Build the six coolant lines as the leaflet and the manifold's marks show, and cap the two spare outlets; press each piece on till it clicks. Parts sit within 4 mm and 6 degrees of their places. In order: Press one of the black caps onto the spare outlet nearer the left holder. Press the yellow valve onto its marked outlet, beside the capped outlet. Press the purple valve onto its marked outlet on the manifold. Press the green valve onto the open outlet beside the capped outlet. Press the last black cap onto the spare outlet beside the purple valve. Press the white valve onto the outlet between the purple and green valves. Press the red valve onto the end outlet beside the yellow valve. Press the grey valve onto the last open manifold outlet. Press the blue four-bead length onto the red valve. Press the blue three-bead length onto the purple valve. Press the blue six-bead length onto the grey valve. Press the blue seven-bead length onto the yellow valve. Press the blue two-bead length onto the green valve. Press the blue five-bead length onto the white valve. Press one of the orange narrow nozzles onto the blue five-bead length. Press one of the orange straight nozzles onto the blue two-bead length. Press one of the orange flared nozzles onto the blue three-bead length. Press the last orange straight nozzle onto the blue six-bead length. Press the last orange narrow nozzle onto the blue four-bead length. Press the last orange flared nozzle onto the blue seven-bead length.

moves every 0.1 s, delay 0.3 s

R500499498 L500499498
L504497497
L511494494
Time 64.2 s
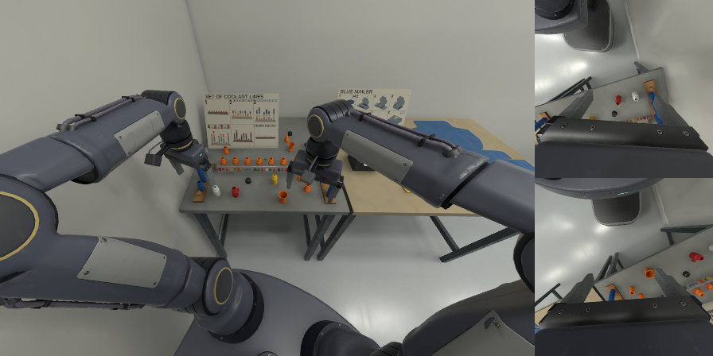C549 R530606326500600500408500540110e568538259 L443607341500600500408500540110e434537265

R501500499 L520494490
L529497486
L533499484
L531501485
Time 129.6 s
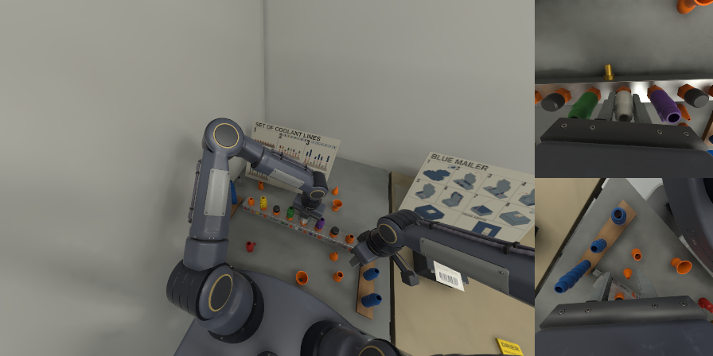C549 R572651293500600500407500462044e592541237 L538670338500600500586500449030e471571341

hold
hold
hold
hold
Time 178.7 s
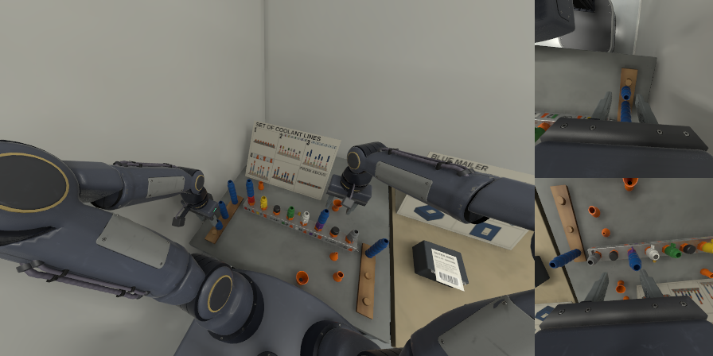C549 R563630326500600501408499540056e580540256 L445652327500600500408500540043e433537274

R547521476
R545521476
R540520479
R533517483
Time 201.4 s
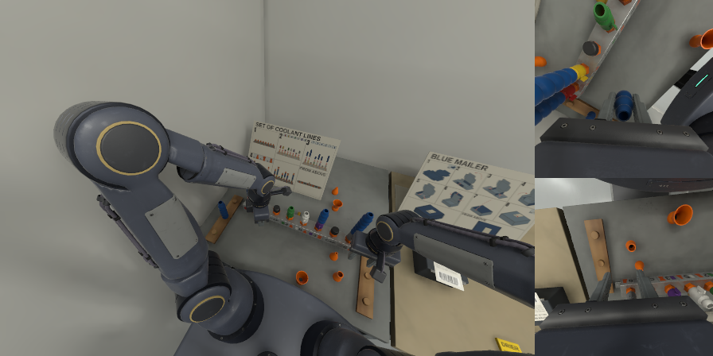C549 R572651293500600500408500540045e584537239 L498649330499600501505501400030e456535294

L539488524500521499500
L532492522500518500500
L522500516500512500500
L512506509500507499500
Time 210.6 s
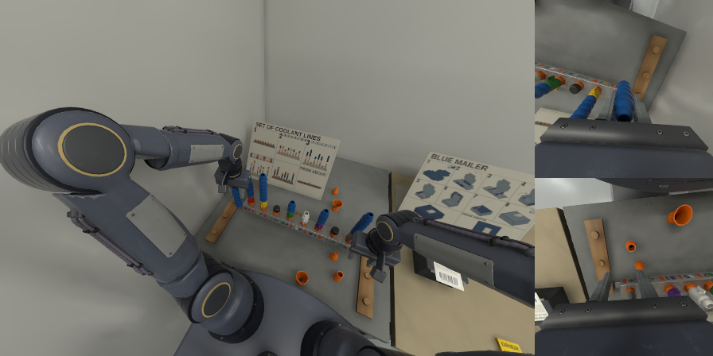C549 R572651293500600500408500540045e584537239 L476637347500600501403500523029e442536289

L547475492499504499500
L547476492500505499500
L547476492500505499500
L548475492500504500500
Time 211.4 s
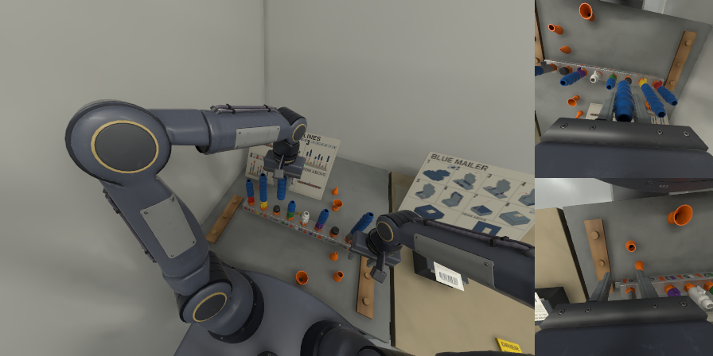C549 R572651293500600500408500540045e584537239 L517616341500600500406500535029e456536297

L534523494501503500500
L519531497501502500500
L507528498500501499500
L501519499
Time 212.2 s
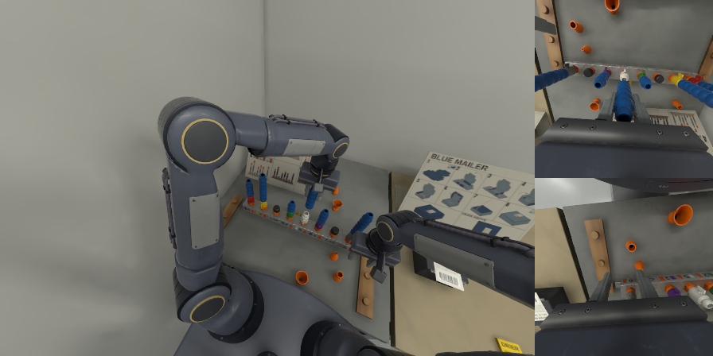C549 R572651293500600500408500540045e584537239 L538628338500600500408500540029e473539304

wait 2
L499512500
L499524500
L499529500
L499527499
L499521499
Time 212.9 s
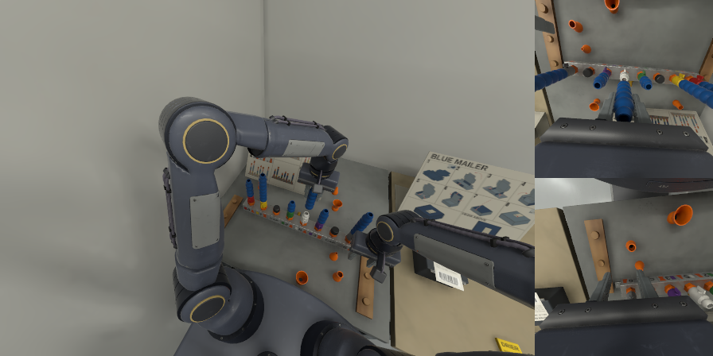C549 R572651293500600500408500540045e584537239 L538632338500600500408500540029e475540305

L499516499
L499512499
L499511499
L499510500
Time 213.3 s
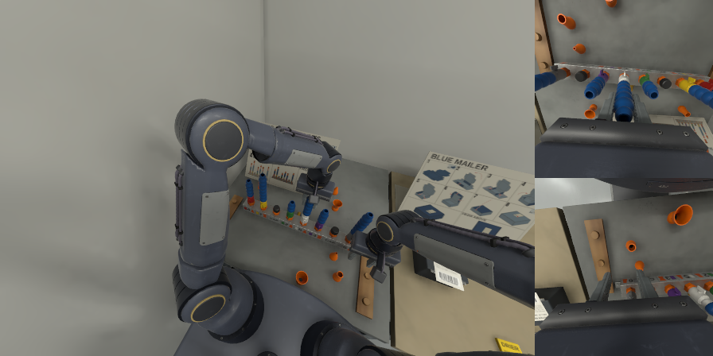C549 R572651293500600500408500540045e584537239 L538642338500600500408500540029e479542308

L499513500
L499513500
L499513499
hold
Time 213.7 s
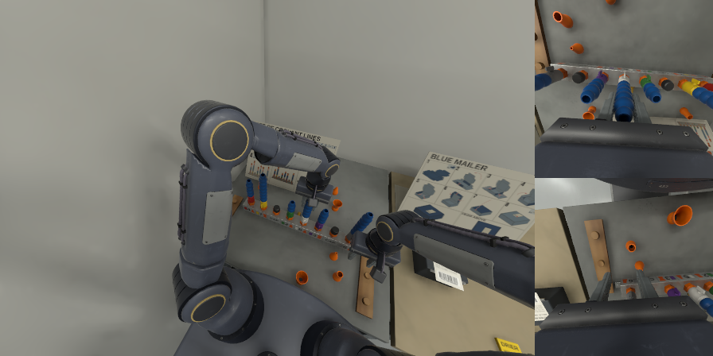C549 R572651293500600500408500540045e584537239 L538645339500600500408500540029e480543309

hold
L499509499
L499506499500500500516
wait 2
L499503499500500500500
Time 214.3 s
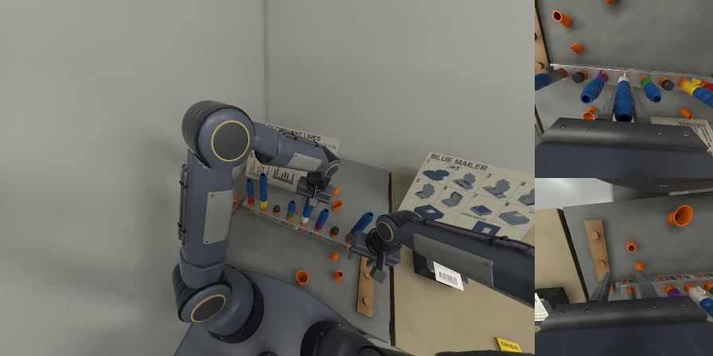C549 R572651293500600500408500540045e584537239 L538645339500600500408500540029e480543309

L499498499
hold
hold
hold
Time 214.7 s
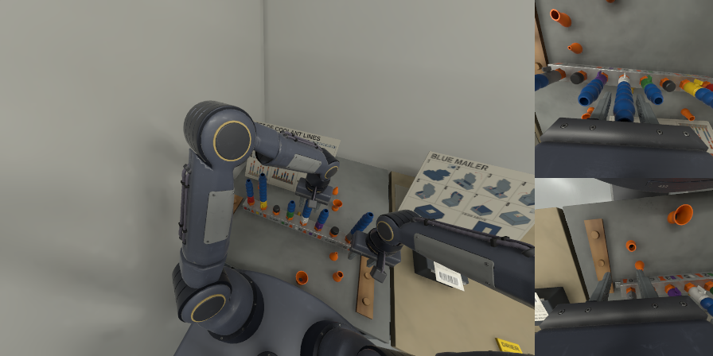C549 R572651293500600500408500540045e584537238 L537646338500600500408500540045e480543309

L500487499
L500473499
L501459501
L504452504502499499511
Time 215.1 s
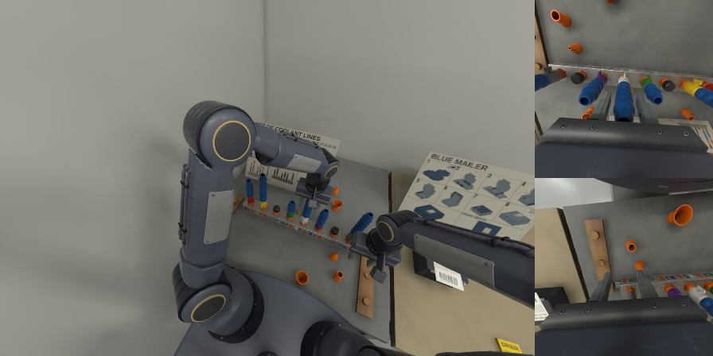C549 R572651293500600500408500540045e584537238 L538644338500600500408500540045e479543308

L516456516506497497500
L527472528510496496500
L536493537513495496500
L539509541515494495500
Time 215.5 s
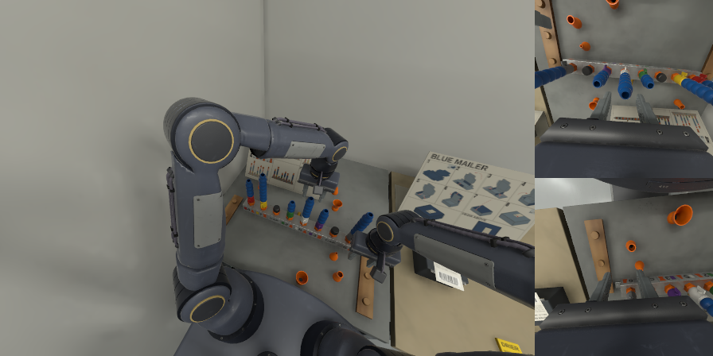C549 R572651293500600500408500540045e584537239 L541626341502600504408500539050e475540304

L539517541515494495500
L538518541516494495500
L538519541516494495500
L538520541516495495500
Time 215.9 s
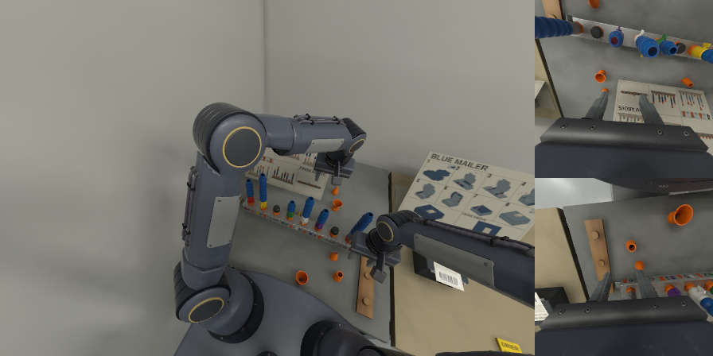C549 R572651293500600500408500540045e584537239 L557627358507597524405499531056e488545307

L537520541516495495500
L537522540516494496500
L533528535515495496500
L528536530513496497500
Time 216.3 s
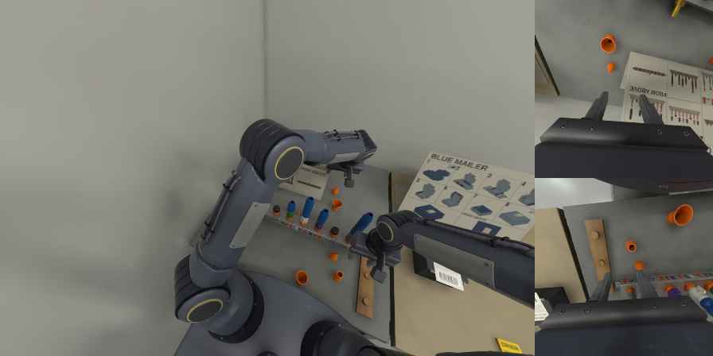C549 R572651293500600500408500540045e584537238 L573636376510589545403499522056e506555309

L518545521509497498500
L509550511505499499500
L503549505503500499500
L499541501
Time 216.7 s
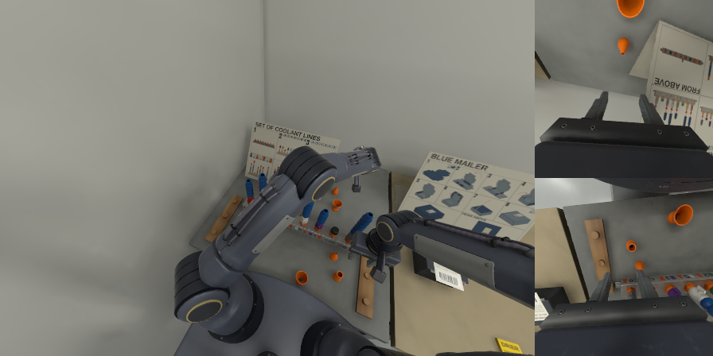C549 R572651293500600500408500540045e583537238 L585650389509579561401499516056e522572310

L498530499
L498518499
L499509499
hold
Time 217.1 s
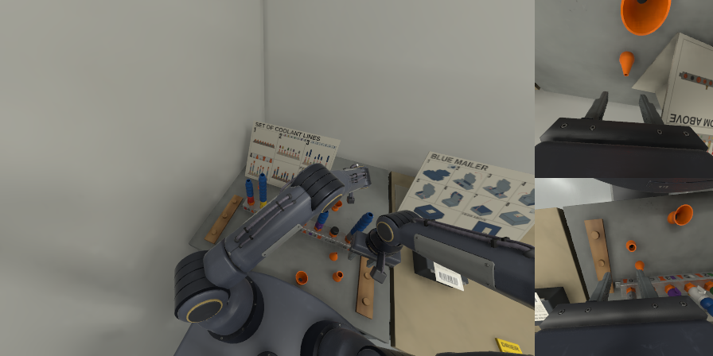C549 R572651293500600500408500540045e583537238 L586668390510577563401500516056e528582311

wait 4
L498499500
hold
hold
hold
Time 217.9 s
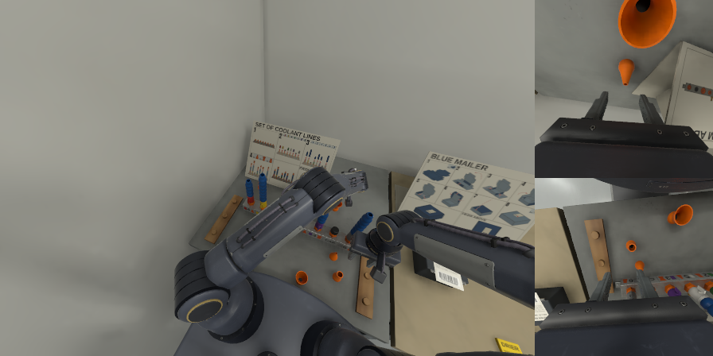C549 R572651293500600500408500540045e583537238 L586670390510577563401500516056e528584311

L498511499
L498522500499499500500
L498529500
L499525500500500499460
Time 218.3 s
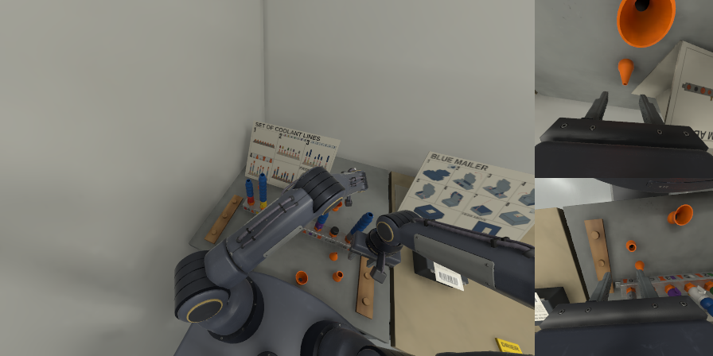C549 R572651293500600500408500540045e584537238 L586672390510577563401500516056e529585311

L498519499501500499460
L498510500500500500460
L499504499500500500460
L499501500500500500461
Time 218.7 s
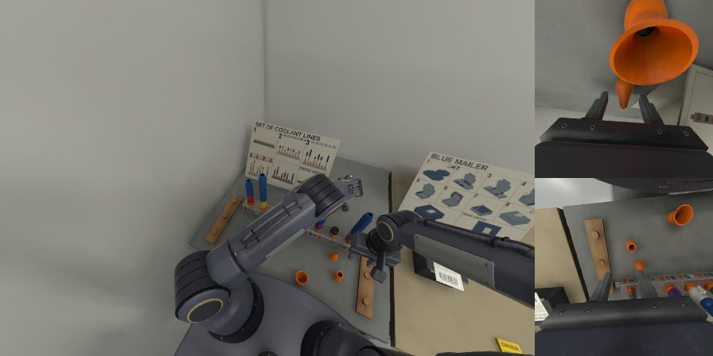C549 R572651293500600500408500540045e583537238 L585683390509578562401500515054e531592311

hold
L499499499
hold
hold
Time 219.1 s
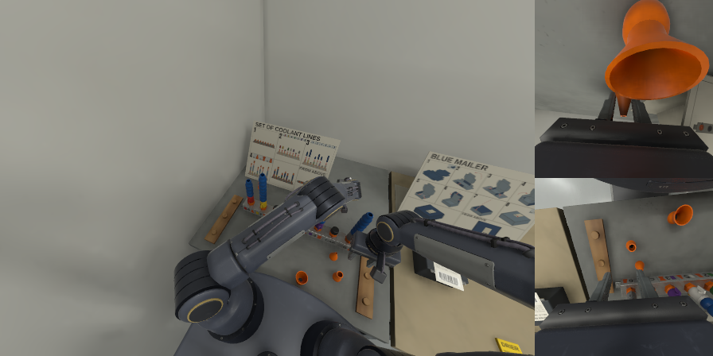C549 R572651293500600500408500540045e583537238 L586684390509578562401500515028e531593312

hold
L499488500
L499475500
L498460499
L496450499
L495446499
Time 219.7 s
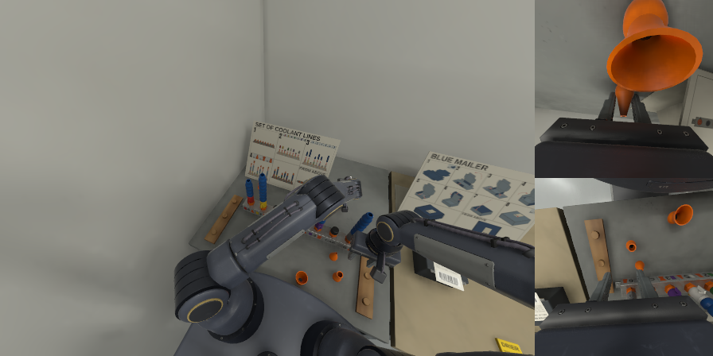C549 R572651293500600500408500540045e583537238 L586679390509578562401500515015e530590311

L493447498500501500500e481467500
L490446498
L487448498
L484449496500501500500
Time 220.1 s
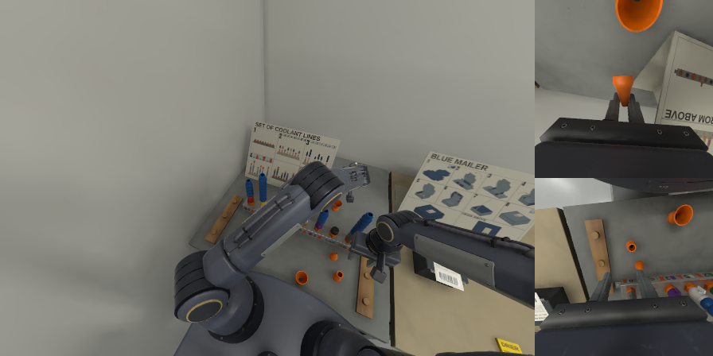C549 R572651293500600500408500540045e583537238 L584657390510578562401500516013e524575310

L479452495
L470456493500502500500
L463464492500503500500
L455472490500503500500
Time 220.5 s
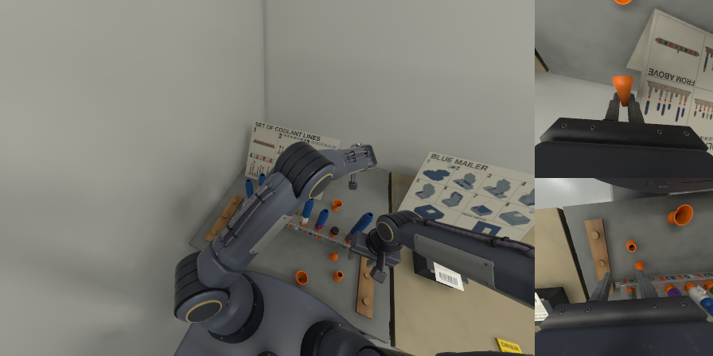C549 R572651293500600500408500540045e583537238 L578636388511578562401500517013e513561307

L451481489500503500500
L450485489500503500500
L449485489499503501500
L448485488499503501500
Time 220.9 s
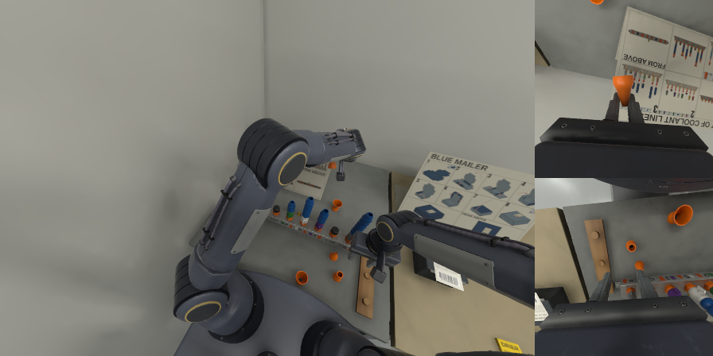C549 R572651293500600500408500540045e584537239 L560624385514577562402500522013e497546302

L449486488500503500500
L450486489500503500500
L450485489500504500500
L450485488500504500500
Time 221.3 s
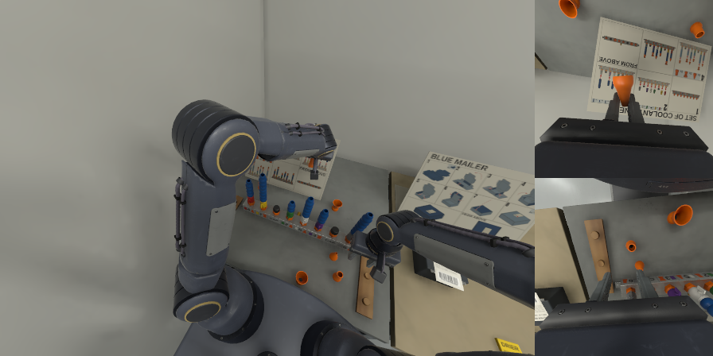C549 R572651293500600500408500540045e584537239 L539618380517577561404500527013e477537297

L449485488500503500500
L450486488499503501500
L449486489499503501500
L449487488500503500500
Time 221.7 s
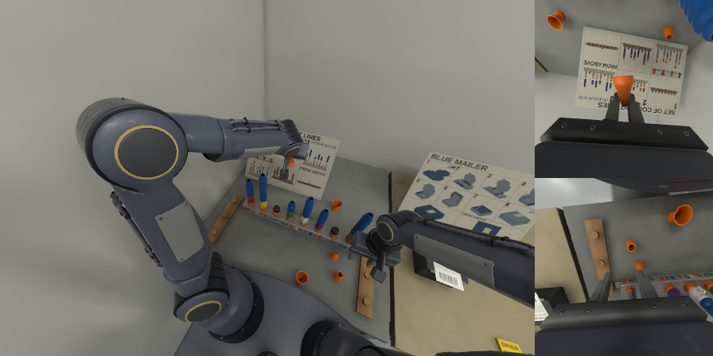C549 R572651293500600500408500540045e584537239 L518612375521577560405501532013e454534290

L450491488500504500500
L452504489500504500500
L458518490
L471529493500501501500
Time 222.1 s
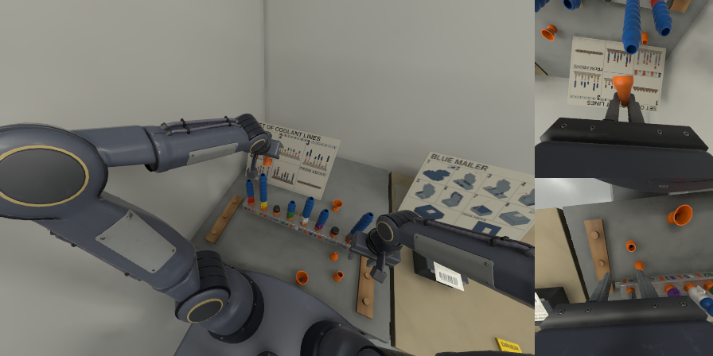C549 R572651293500600500408500540045e584537239 L496607370524577559407500537013e433537280

L485533496500501501500
L493529497
L497519498
L499509498
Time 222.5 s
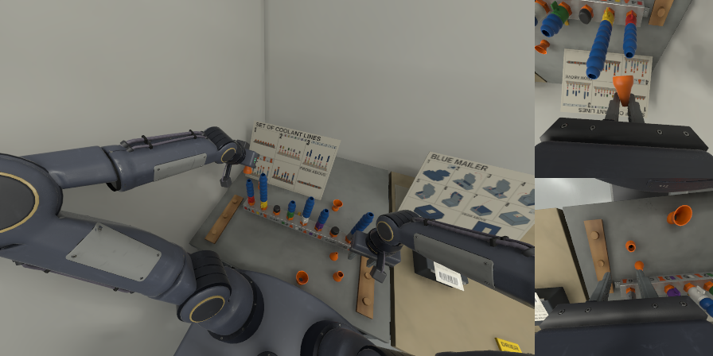C549 R572651293500600500408500540045e584537239 L483618368525578558408500540013e428539276

L500503499
hold
hold
hold
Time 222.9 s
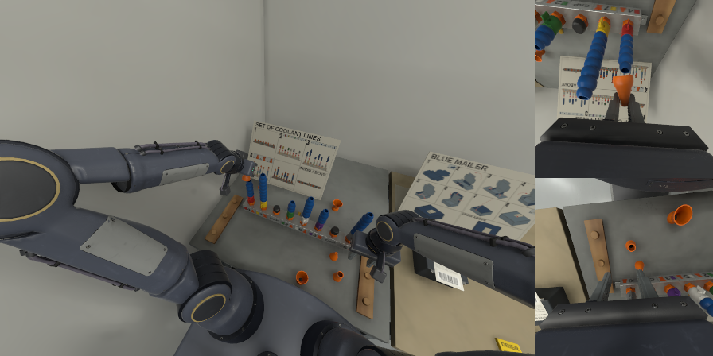C549 R572651293500600500408500540045e584537239 L483623368525578558408500540013e430538278

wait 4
L501495498
L501490498
L502483498
L504478498501500499500
L508474496503499499500
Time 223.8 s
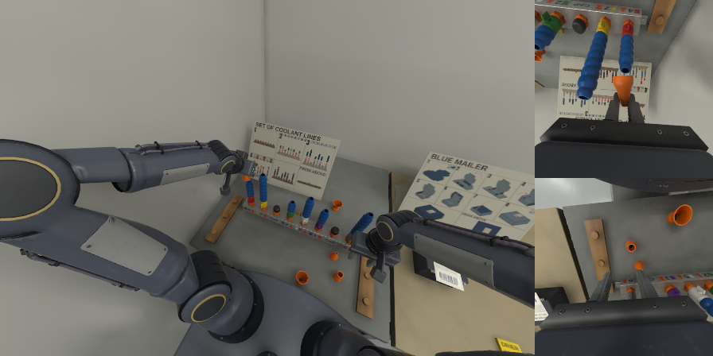C549 R572651293500600500408500540045e584537239 L483622367525578558408500540013e429538277

L513471494505498499500
L521474491507496499500
L528479488509495499500
L532487486511494499500
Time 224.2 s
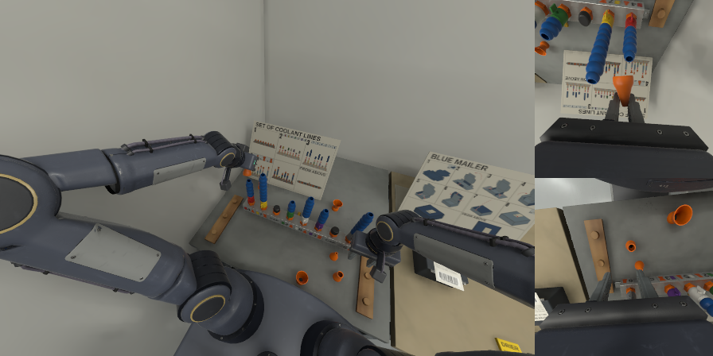C549 R572651293500600500408500540045e584537239 L485613367525576560408500539013e425540274

L533495486511494499500
L534500485512493499500
L535502485512493499500
L534504486512493499500
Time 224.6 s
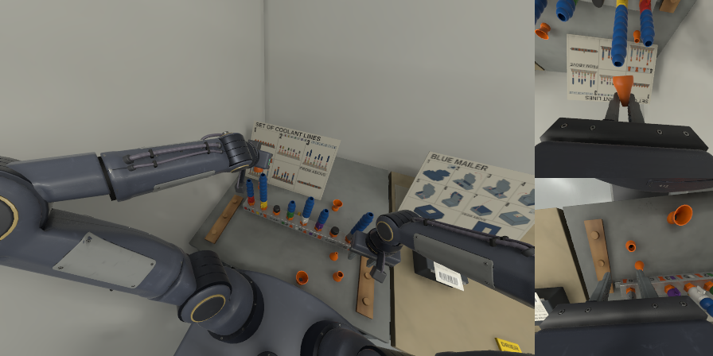C549 R572651293500600500408500540045e584537239 L497605362521566572405496531013e428539276

L533507486512494500500
L532509485512494500500
L532509484512493500500e562496518
L533509485511493501500
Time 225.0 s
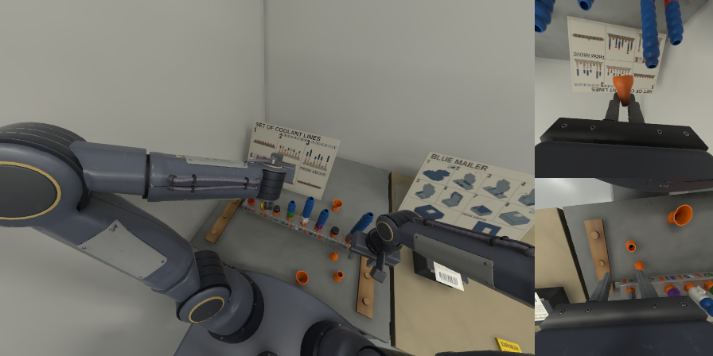C549 R572651293500600500408500540045e584537239 L512607356513553584403492521013e443535286

L532509485511493502500
L528509486510493502500
L524508487509494502500
L518507491507496501500
